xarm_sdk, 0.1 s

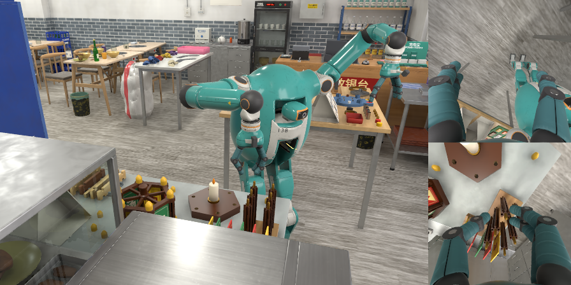R 492 -404 235, -2 1 -100, 12 99 1, 33, tips 0 -25 145, 12 25 147, -12 25 147. L 340 328 370, 0 0 -100, 0 -100 0, 126, tips 0 75 145, 12 -74 147, -12 -74 147. Base. Camera 1369 -887 756, -85 35 -39, 38 93 0
right.set_servo_cartesian([492.2, -404.0, 235.1, 179.5, -0.9, 173.2])
right.set_gripper_position(222)
right.move_thumb(0.0, -25.1, 145.3)
right.move_index(11.5, 24.8, 146.7)
right.move_middle(-11.5, 24.9, 146.5)
left.set_servo_cartesian([340.3, 327.8, 369.8, -179.8, 0.1, 0.0])
left.set_gripper_position(850)
left.move_thumb(0.0, 75.1, 145.4)
left.move_index(11.5, -74.1, 146.5)
left.move_middle(-11.5, -74.1, 146.5)
base.move(0.0, 0.0, 0.0)

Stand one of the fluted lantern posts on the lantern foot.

right.set_servo_cartesian([516.1, -396.3, 232.1, 179.9, -0.6, 172.2])
right.set_gripper_position(239)
right.move_thumb(0.0, -27.0, 145.9)
right.move_index(11.5, 25.8, 147.1)
right.move_middle(-11.5, 25.8, 147.0)
left.set_servo_cartesian([340.3, 328.1, 370.0, -179.9, 0.1, 0.0])
base.move(0.0, -0.1, 0.0)
